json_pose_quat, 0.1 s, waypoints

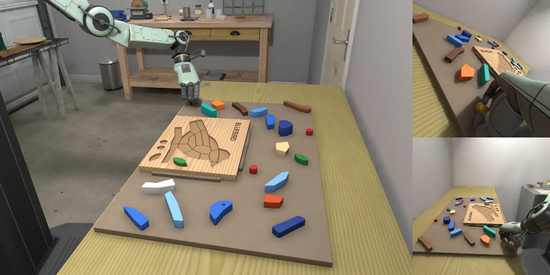R 607 270 19, 1 -4 -100, 29 -96 4, 10, tips 23 35 128, 24 75 130, 8 53 85, -14 48 75. Base. Camera 747 -948 509, -7 88 -47, 100 6 -4
{"arm": {"position": [0.607, 0.270, 0.019], "rotation": [0.019, 0.989, 0.145, 0.003], "gripper": 0.010, "thumb": [0.023, 0.035, 0.128], "index": [0.024, 0.075, 0.130], "middle": [0.008, 0.053, 0.085], "ring": [-0.014, 0.048, 0.075]}, "base": [0.000, 0.000, 0.000]}

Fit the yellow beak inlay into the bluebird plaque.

{"arm": {"rotation": [0.020, 0.989, 0.147, 0.002], "gripper": 0.000, "thumb": [0.022, 0.040, 0.127], "index": [0.025, 0.069, 0.128], "middle": [0.008, 0.053, 0.082], "ring": [-0.014, 0.048, 0.073]}}
